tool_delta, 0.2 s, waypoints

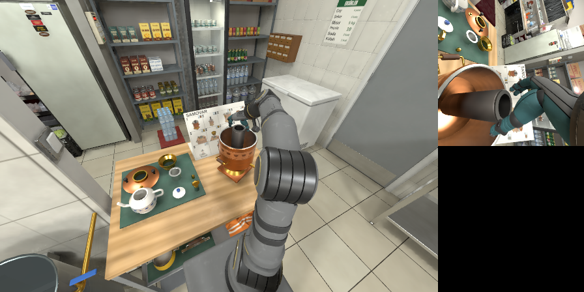R 93 388 579, 17 91 37, -89 -3 46, 74, tips 12 -4 105, 18 83 105, 4 83 106. Base. Camera 1559, 0 66 75, 100 0 0

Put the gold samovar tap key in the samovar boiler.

R500500500500500500506t500497500i500504500m500505500 B500500500
